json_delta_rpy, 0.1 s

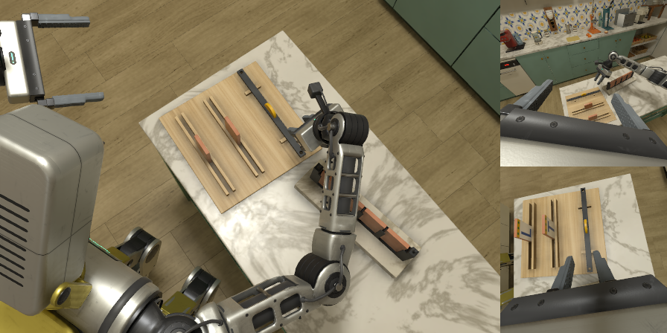R 574 -169 156, 15 50 -85, 96 -29 0, 36. L 345 124 504, 72 -57 -40, -69 -66 -29, 110. Base. Camera 168 -296 1117, 26 17 -95, 54 -84 -1

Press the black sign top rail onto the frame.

{"right": {"position": {"x": 8.6, "y": 19.4, "z": -3.4}, "rotation": {"roll": 0.1, "pitch": 0.0, "yaw": -0.9}}}
